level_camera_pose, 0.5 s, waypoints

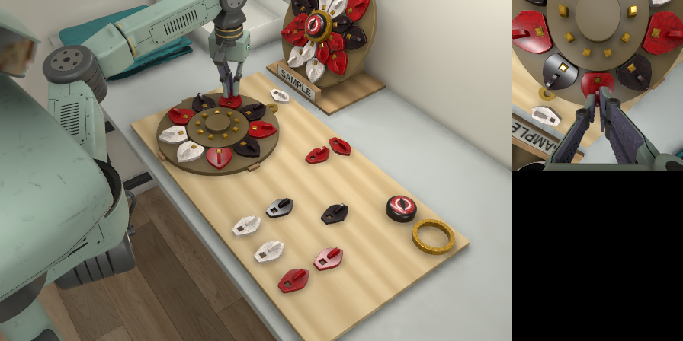R -70 725 1015, 0 100 0, -96 0 27, 6. Base. Camera 787, -1 71 71, 100 2 0
R483681504500600500404500527006 B500500500

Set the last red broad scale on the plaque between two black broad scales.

R483683504500600500403500526021
